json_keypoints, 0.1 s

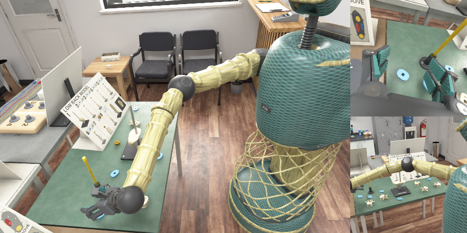R 1031 79 109, 56 -61 -56, -74 -68 1, 84. Base. Camera 885 669 860, -26 -76 -60, -92 38 -8
{"arm": {"points": [963.8, 152.0, 176.4, 1069.0, 113.8, 108.6, 992.1, 43.4, 109.2]}, "base": [0.0, 0.0, 0.000]}

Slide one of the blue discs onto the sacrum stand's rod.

{"arm": {"points": [964.3, 147.7, 150.3, 1062.0, 102.7, 82.5, 1000.0, 45.9, 83.1]}}
